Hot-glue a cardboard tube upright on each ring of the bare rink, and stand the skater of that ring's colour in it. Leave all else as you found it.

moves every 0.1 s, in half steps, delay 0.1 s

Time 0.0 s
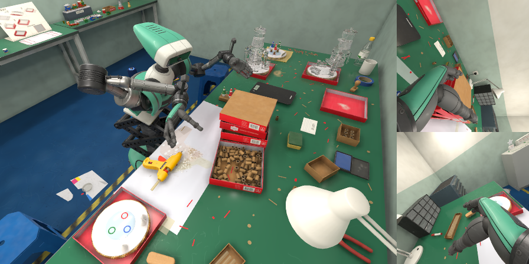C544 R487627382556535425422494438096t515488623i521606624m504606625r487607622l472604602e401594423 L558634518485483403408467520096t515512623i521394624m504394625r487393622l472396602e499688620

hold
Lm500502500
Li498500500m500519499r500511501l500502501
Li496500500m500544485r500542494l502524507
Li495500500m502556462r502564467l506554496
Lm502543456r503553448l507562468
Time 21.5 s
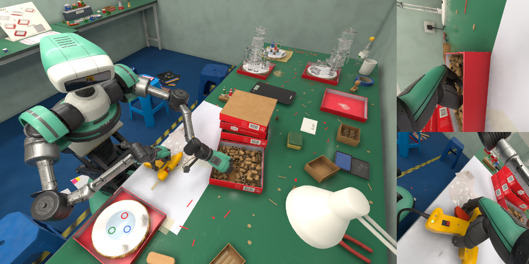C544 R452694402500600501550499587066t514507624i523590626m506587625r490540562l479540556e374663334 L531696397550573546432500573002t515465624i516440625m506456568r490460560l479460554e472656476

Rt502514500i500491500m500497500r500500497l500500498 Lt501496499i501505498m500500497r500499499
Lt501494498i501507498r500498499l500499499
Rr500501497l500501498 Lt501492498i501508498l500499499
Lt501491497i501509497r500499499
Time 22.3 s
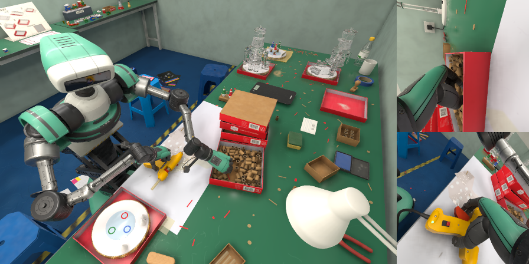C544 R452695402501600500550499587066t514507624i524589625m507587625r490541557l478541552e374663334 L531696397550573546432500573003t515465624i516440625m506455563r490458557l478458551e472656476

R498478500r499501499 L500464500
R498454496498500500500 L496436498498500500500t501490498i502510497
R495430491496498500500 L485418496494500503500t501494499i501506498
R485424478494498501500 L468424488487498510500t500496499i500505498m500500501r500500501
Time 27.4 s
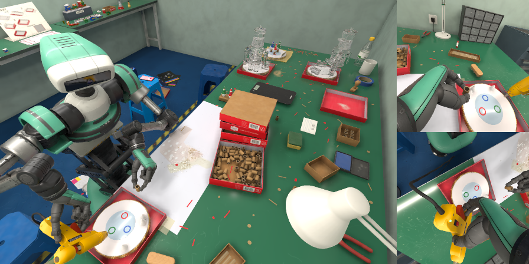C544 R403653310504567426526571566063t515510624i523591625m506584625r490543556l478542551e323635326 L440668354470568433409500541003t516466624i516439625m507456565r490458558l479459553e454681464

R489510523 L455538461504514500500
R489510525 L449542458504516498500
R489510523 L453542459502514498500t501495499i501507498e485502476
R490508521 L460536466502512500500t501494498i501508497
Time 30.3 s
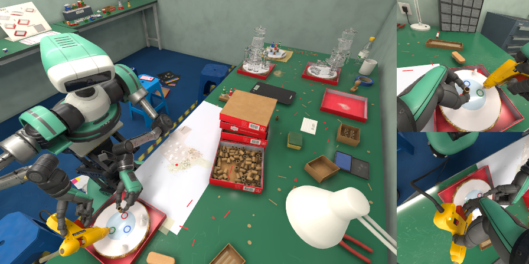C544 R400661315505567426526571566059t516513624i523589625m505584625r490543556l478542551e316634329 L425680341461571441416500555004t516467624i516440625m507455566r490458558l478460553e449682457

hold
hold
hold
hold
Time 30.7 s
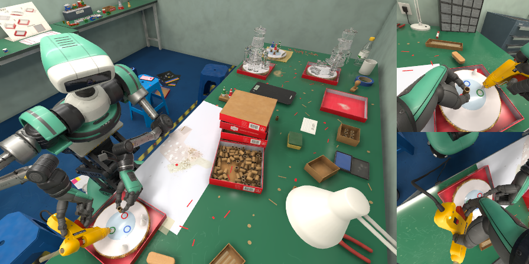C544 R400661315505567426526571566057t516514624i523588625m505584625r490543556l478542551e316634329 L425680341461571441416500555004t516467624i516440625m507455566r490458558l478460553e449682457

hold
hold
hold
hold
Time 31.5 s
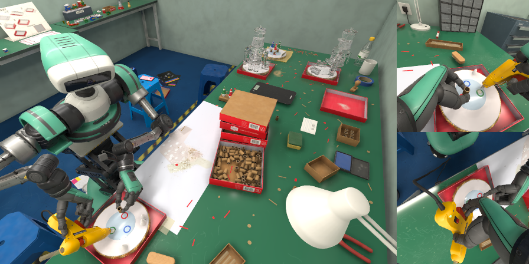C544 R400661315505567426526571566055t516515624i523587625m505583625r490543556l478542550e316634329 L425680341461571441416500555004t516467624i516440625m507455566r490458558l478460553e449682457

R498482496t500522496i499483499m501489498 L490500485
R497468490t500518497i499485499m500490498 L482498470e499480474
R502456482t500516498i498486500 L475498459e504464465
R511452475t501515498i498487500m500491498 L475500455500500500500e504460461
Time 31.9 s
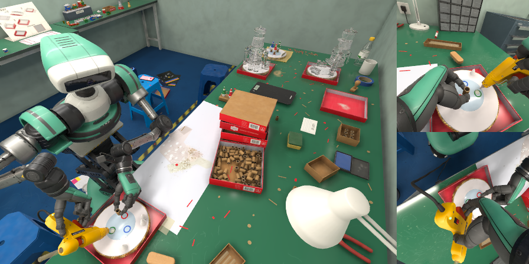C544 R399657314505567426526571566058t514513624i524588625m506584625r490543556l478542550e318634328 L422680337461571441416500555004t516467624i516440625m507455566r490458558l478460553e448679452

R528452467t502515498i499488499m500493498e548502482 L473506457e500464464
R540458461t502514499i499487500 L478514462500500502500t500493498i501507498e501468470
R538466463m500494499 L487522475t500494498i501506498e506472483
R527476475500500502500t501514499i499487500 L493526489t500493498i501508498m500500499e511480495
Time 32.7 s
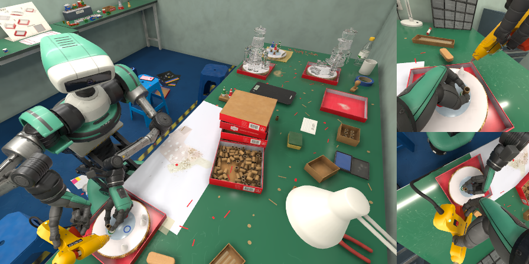C544 R408646304504568426525571566061t515510625i523589625m506583625r490543556l478542550e332635324 L417686327460571441416499555004t515467624i516441625m507456565r490458558l478460553e450670446

Ri499486500
hold
Rt502514499i499487500
L500496502
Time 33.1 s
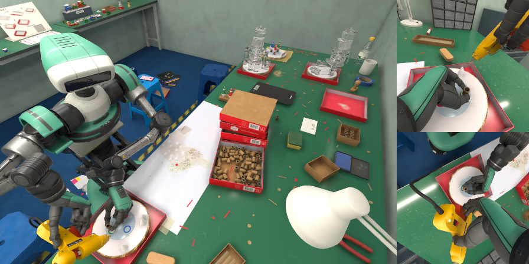C544 R408646304504567426525571566061t515510625i524589625m506583625r490543556l478542550e332635324 L417686327460571441416499555004t515467625i516440625m507456566r490458558l478460553e450670446

hold
hold
hold
hold
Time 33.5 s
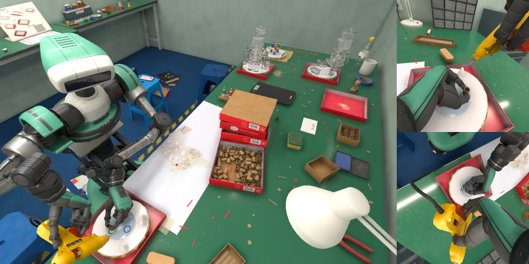C544 R408646304504567426525571566061t516510625i524589625m506583625r490543556l478542550e332635324 L417686328460571441416499555004t515467625i516440625m507455566r490458558l478460553e450670446

L498500500
L500504498500500502500
L500508498501500506500
L502510498501500506500
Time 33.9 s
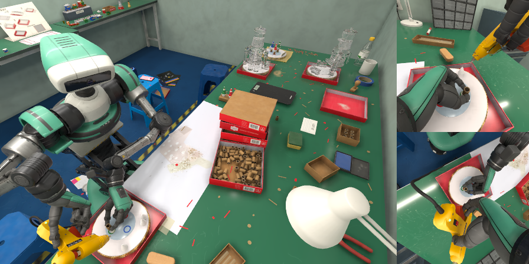C544 R408646304504567426525571566061t516510625i524589625m506583625r490543556l478542550e332635324 L417686327460570441416498555004t515467625i516440625m507455566r490458558l478460553e450671446

L500510500
L500508500
hold
L500502502
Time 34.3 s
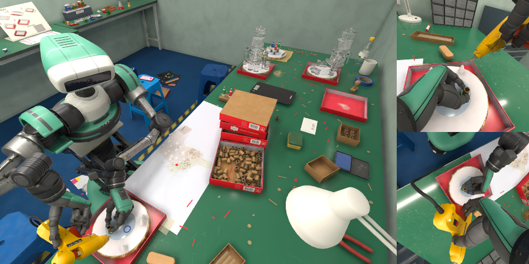C544 R408646304504567426525571566061t516510625i524589625m506583625r490543556l478542550e332635324 L417688327458570442416496555004t515467625i516440625m507455566r490458558l478460553e449672446

L498502502
Rt500514499
L500502500t501494498r500500501
L500502500
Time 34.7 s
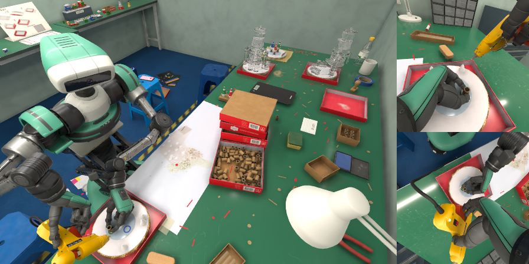C544 R408646304504567426525571566061t515510625i524589625m506583625r490543556l478542550e332635324 L417689327458570442416496555004t515467625i516440625m507455566r490458558l478460553e449672446

L500502500
L500502500
L500502502
L498502502
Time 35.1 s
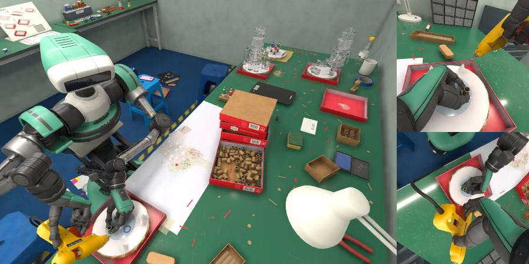C544 R408646304504567426525571566061t515510625i524589625m506583625r490543556l478542550e332635324 L417689327458570442416496555004t516467624i516440625m507455566r490458559l478460553e449672446

Lt501493498
Lt501491498i501507498m500500499r500499499l500499500
L500502500t501490498i501508498m500500498r500499498l500499499
Lt500489497i501510497
Lt501488496i502511496m500500498r500499498l500499499
Li502511496l500500499
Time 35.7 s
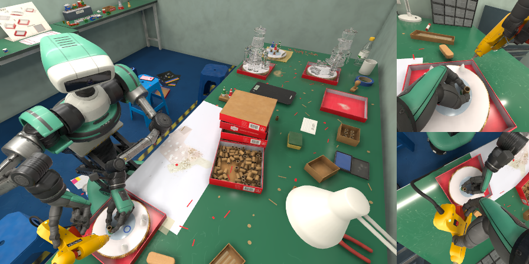C544 R408646304504567426525571566061t515510625i524589625m506583625r490543556l478542550e332635324 L417689327458570441416496555003t516466624i516441625m507455564r490457557l478458552e449672446

Lt501488496
L500500500t501489497i501509497
Lt500496499i500504499
Lt500501500i500499500e506488497
Lt500501500
Lt500502500i500498500
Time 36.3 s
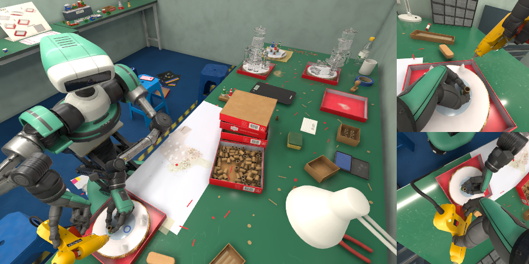C544 R408646304504567426525571566061t515510625i524589625m506583625r490543556l478542550e332635324 L417690327458570442416496555005t516468625i516439625m507455563r490457556l478459551e450671446

Lt500502500i500498500
Lt500505500i500495500m500500501r500500501l500500501
Lt499506500i499494500m500500502r500500503l501502503
Lm500502507r500502506l501502505
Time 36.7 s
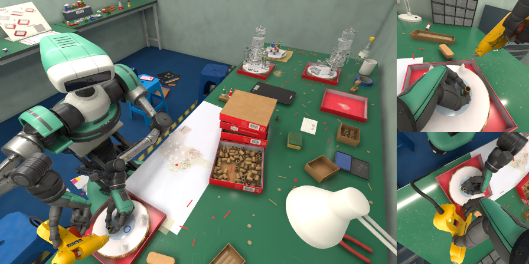C544 R408646304504567426525571566061t515510625i524589625m506583625r490543556l478542550e332635324 L417690327458570442416496555012t516472625i516435625m507455564r490457557l478459552e450671446

Lm500502508r500504505l500501503
Lm499501507r500502505l500500502
Lm499500502r500502503l500500502
Lm500500502r500500502e508488499
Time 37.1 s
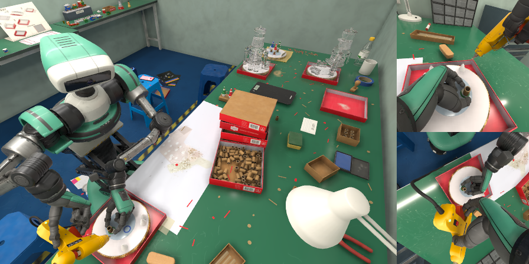C544 R408646304504567426525571566061t515510625i524589625m506583625r490543556l478542550e332635324 L417690327458570442416496555015t515474625i515432625m506457572r490460564l478460556e450671446

Lm500499502r500500502
Ll500500502
hold
hold
L498474500t500495500i500503501l501500501e515468494
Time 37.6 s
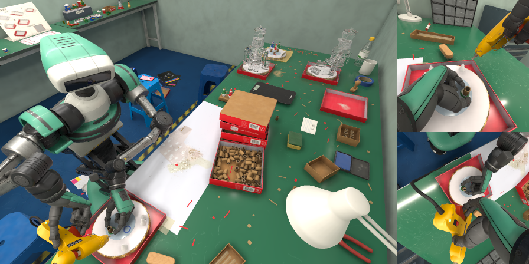C544 R408646304504567426525571566061t515510625i524589625m506583625r490543556l478542550e332635324 L417690327458570442416496555015t515475625i515432625m506457574r490460566l478461559e451669446

L502448502e529436489
L516428512502494500500i500504500e542410495
L535428526502486502500t500495499i500505499e541418509
L559448541502476502500t499500500i500502500e537452526
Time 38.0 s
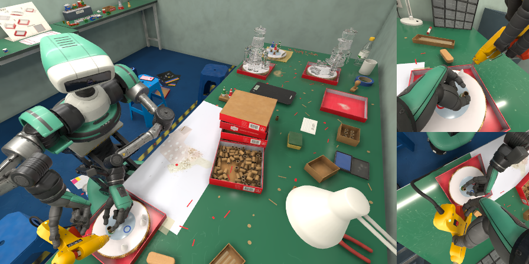C544 R408646304504567426525571566061t515510625i524589625m506583625r490543556l478542550e332635324 L419679328460570441415496552009t515470625i515435626m506457574r490460566l479461559e458654445

L579476553502470500500e535484540
L587494558502466500500e531500545
L591498558502464500500t500501500e527500545
L589500558504464500500e525500543
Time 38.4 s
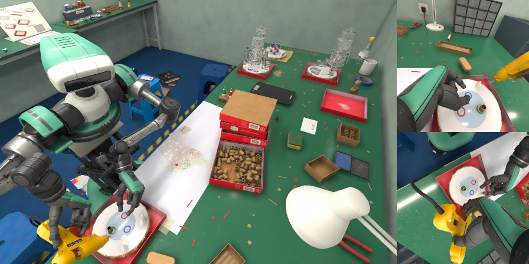C544 R408646304504567426525571566061t515510625i524589625m506583625r490543556l478542550e332635324 L436674339474571434406495532008t515470624i516436626m506457574r490460566l479461559e465652454

L589500560504464500500e523500542
L589500560504464500500e517512540
L591500558504464500500
L589500558504464500500
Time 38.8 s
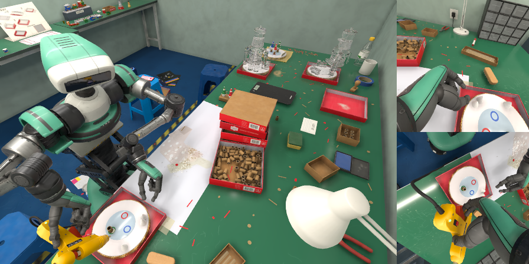C544 R408646304504567426525571566061t515510625i524589625m506583625r490543556l478542550e332635324 L455674351491572431400494507008t515470624i516436626m506457574r490460566l479461559e469654463

L589500558502464500500
L589500558502464500500e512496535
L589500558504464500500e512492531
L589498558504464498500e509492527
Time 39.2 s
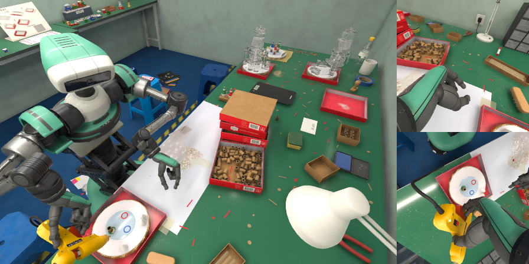C544 R408646304504567426525571566061t515510625i524589625m506583625r490543556l478542550e332635324 L475675362508573433402494482008t515470624i516436626m506457574r490460566l479461559e471653471

L589500556504464500500e509496525
L589498556502464500500e506494521
L589500556502464500500e506494519
L589498556502464500500e504494516
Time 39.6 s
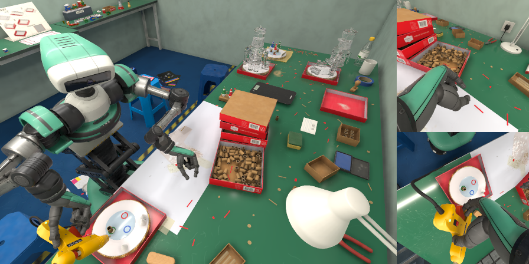C544 R408646304504567426525571566061t515510625i524589625m506583625r490543556l478542550e332635324 L494675374525575439410495457008t515470624i516436626m506457574r490460566l479461559e473652476

L589500556504462500500e503494512
L589498556504464500500e503492508
L589498556504464498500e503492506
L591498556502464498500e502492502
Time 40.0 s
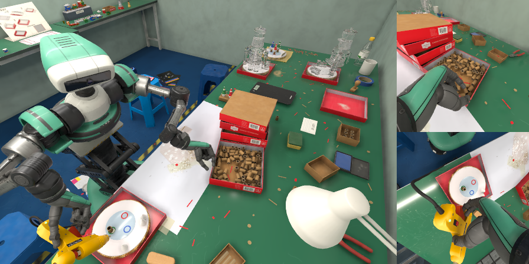C544 R408646304504567426525571566061t515510625i524589625m506583625r490543556l478542550e332635324 L513675386540576449424497436008t515470624i516436626m506457574r490460566l479461559e474651478

L589500556502464500500e502492496
L587502554502464500500e501492490
L582510551502466500500e498494486
L569530542502472498500
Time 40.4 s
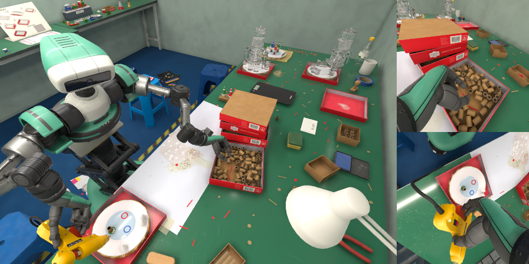C544 R408646304504567426525571566061t515510625i524589625m506583625r490543556l478542550e332635324 L532675398552577462443498418008t515470624i516436626m506457574r490460566l479461559e474649476

L550548530502480498500
L528560519502488500500
L511556509
L502534502
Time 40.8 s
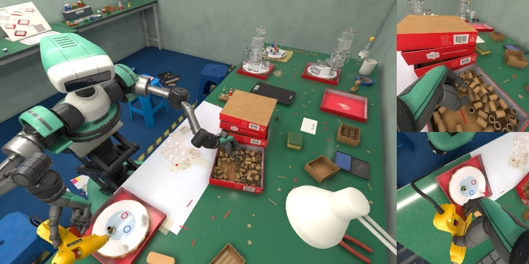C544 R408646304504567426525571566061t515510625i524589625m506583625r490543556l478542550e332635324 L542685404556577470454499411008t515470624i516436626m506457574r490460566l479461559e472653474

L498512500
hold
hold
L500500502t500502500i499498499
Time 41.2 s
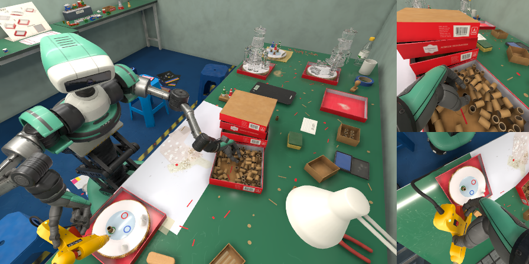C544 R408646304504567426525571566061t515510625i524589625m506583625r490543556l478542550e332635324 L542688404556577470454499411008t515470624i516436626m506457574r490460566l479461559e472654474

L500504500
L500508500500502498500
L498510500i500499500
L498512502
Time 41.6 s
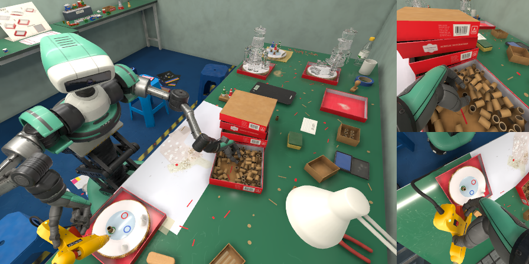C544 R408646304504567426525571566061t515510625i524589625m506583625r490543556l478542550e332635324 L542690404557576469453500412011t515472624i515435625m506456574r490460566l479461559e472655474

L498510500
L500510500
L500510500
L500512500
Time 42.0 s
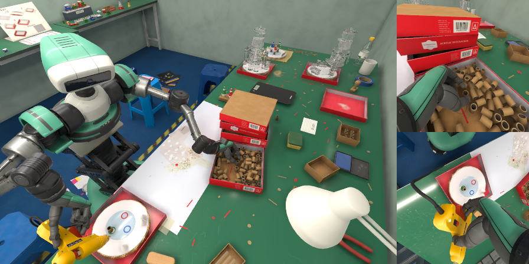C544 R408646304504567426525571566061t515510625i524589625m506583625r490543556l478542550e332635324 L542692404557576469453500412011t515472624i515435625m506456574r490460566l479461559e472656474

Rt502514499m500496500 L500510500
L500510500
L498506502502500500500
hold
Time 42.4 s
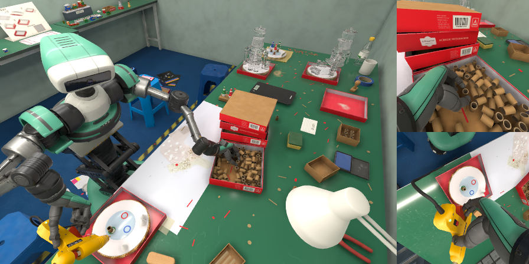C544 R408646304504567426525571566061t516510625i523589625m506583625r490543556l478542550e332635324 L542695403557576469453500412011t515472624i515435625m506456574r490460566l479461559e471657474

hold
hold
Lt500496500i500503500
Lt500495500
Li500503500
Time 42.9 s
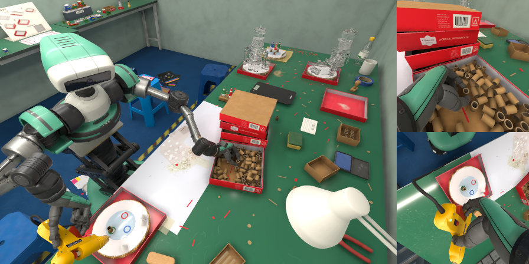C544 R408646304504567426525571566061t516510625i523589625m506583625r490543556l478542550e332635324 L542695404557577470453500412008t515469624i515437625m506456574r490460566l479461559e471657474

Lt500496500i500504500
Rt500514499 Lt500496500
L500500500t501500500i500501500
Lt501495498i501504498e502492502
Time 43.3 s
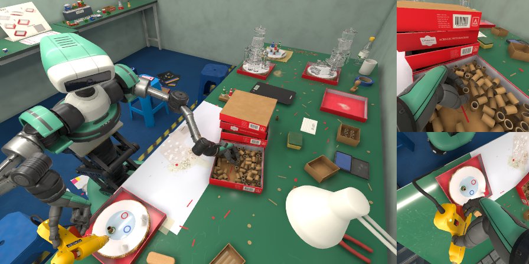C544 R408646304504567426525571566061t516510625i523589625m506583625r490543556l478542550e332635324 L542695404557577470453500412004t515467625i515438626m506456574r490460566l479461559e471657474

Lt501490497i502509497m500500497r500500497l500500498
Lt501486495i502513495
Li502512496m500500497l501500497
Lm500500497r500500497
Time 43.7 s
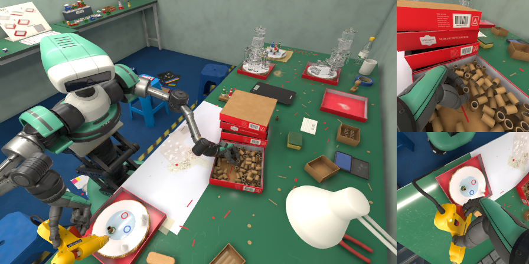C544 R408646304504567426525571566061t516510625i523589625m506583625r490543556l478542550e332635324 L542695403557577470453500412002t516465624i516440625m506456571r490460563l479460557e472656474

Li502512496m500500497l501500498
Lm500500497r500500497l500500498
Lm500500497r500500497l500500498
hold
Lm500500497r500499497l500499498
hold
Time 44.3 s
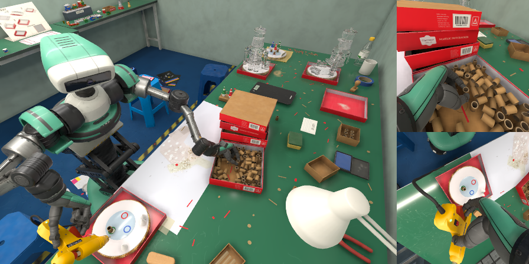C544 R408646304504567426525571566061t516510625i523589625m506583625r490543556l478542550e332635324 L542695403557577470453500412002t516465624i516440625m506456566r491460558l479460553e472656474

Lm500500497r499499498l500499498
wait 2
R503504510 L500474502m500499499r500498499l500499499
R508510517 L498448500
R511518527 L489426495500504500500
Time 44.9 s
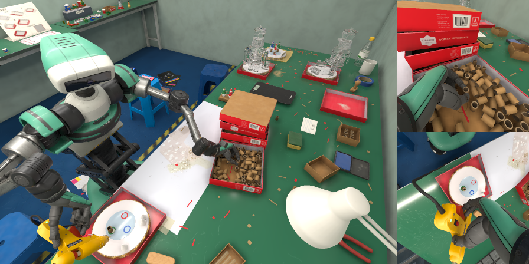C544 R409647305504567426525571566061t515510625i523589625m506583625r490543556l478542550e332635324 L542692404557576470453501412002t516465624i516440625m507456563r490458556l478459551e472654474

R514522531 L477422489500508500500
R518528536 L453438475500516500500
R519530540500500498500 L429464464500524500500e506490513
R518530538 L416486455500528500500e503498512
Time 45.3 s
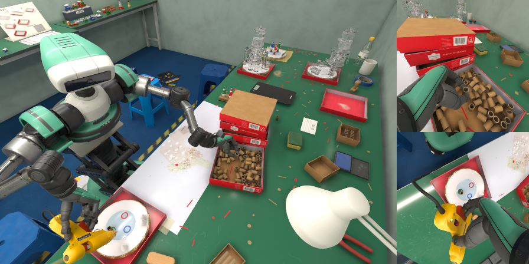C544 R412652311504567426525571566061t515510625i523589625m506583625r490543556l478542550e334637324 L535678400554577465446500416003t516465624i516440625m507455563r490457556l478458551e474651477

R516524534 L412494452500530500500e501502506
R513518527 L410500452500530500500e498508500
R508514521 L410500452500530500500e498508496
R503508512 L410500452500530502500e497506492
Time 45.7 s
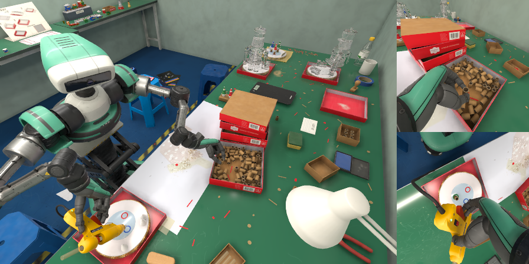C544 R416657317505567426526571566061t515510625i523589625m506583625r490543556l478542550e336638323 L517677390546576455429501429003t516465624i516440625m507455563r490457556l478458551e473652477

L410498452500530502500e497506488
L410498452498530500500e494506485
L412500452500530500500e494506481
Rt499514499 L412498450500532500500e493504477
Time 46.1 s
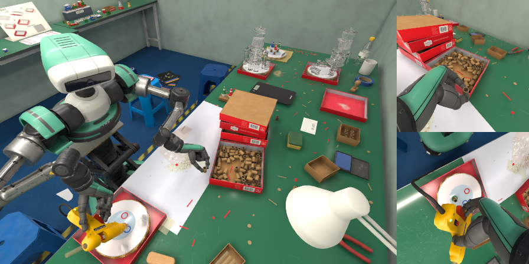C544 R416658318505567426526571566061t515510625i523589625m506583625r490543556l478542550e336638323 L497677379535576446416500446003t516465624i516440625m507455563r490457556l478458551e472653474

R500498502 L410500450500532502500e493504473
L410500450500530502500e491502471
L412498452500530500500e488502469
L412498452498530500500e488502467
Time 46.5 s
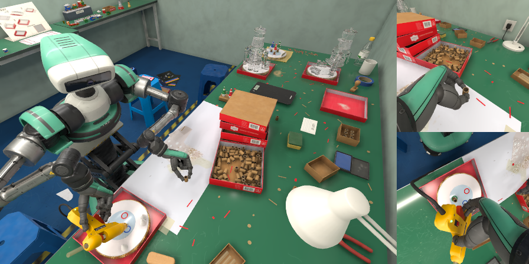C544 R416658318505567426526571566061t514510625i523589625m506583625r490543556l478542550e336638323 L478677369522577440406500466003t516465624i516440625m507455563r490457556l478458551e470653467

Rt502513499i499486500 L410500452498530500500e486504465
L412500450500530500500e484502464
L412498450500530500500e482500462
L414498452500530500500e482500462
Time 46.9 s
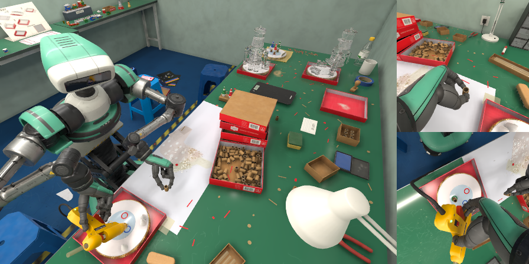C544 R416658318505567426526571566061t515510625i524589625m506583625r490543556l478542550e336638323 L460677358509577436401500486003t516465624i516440625m507455563r490457556l478458551e467654459

L418500455500528500500e482500464
L440506467500522500500
L459510479500514500500
L481508492
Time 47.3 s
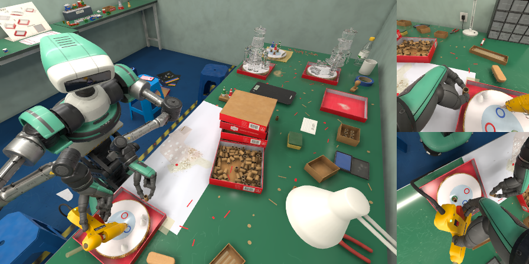C544 R416658318505567426526571566061t515510625i524589625m506583625r490543556l478542550e336638323 L444678350498577436400500504003t516465624i516440625m507455563r490457556l478458551e463654453

L494502499498502500500
hold
hold
R487510495
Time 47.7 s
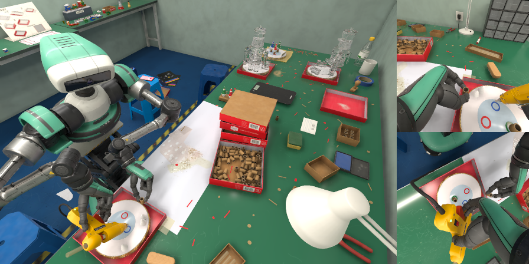C544 R416658318505567426526571566061t515510625i524589625m506583625r490543556l478542550e336638323 L443679349496576435400500506003t516465624i516440625m507455563r490457556l478458551e463655453

R479518490
R481514492
R492504497
hold
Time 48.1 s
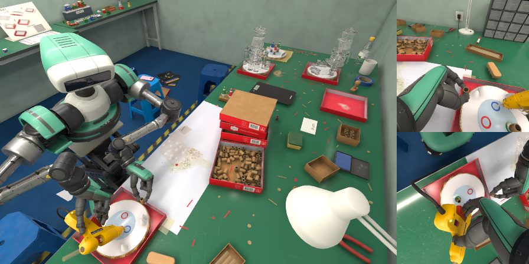C544 R413661317505567426526571566061t515510625i524589626m506583625r490543556l478542550e331638324 L443679349496576435400500506003t516465624i516440625m507455563r490457556l478458551e463655453

hold
hold
Rt502525496i498481499m500491498r500499501l501500501
Rt504539490i498473497m500484496
